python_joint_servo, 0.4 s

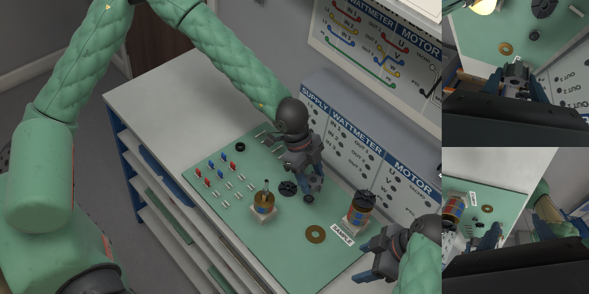R joints -36 112 47 108 136 -94 88, 617 -424 211, -27 37 -89, -81 -59 0, 68. L joints 134 15 -123 107 -51 37 -3, 686 -171 166, 14 -44 -89, 95 30 0, 53. Torso joints 512. Camera 94 -678 1246, 33 53 -78, 85 -53 0
right.servo_j([-0.634, 1.952, 0.821, 1.877, 2.371, -1.636, 1.539])
right.gripper.move(0.068)
left.servo_j([2.331, 0.257, -2.144, 1.872, -0.882, 0.642, -0.045])
left.gripper.move(0.053)
torso.move(0.512)

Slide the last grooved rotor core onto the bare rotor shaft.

right.servo_j([-0.638, 1.954, 0.820, 1.875, 2.370, -1.633, 1.537])
left.servo_j([2.621, 0.275, -2.246, 2.097, -0.848, 0.550, 0.305])
left.gripper.move(0.043)
torso.move(0.513)
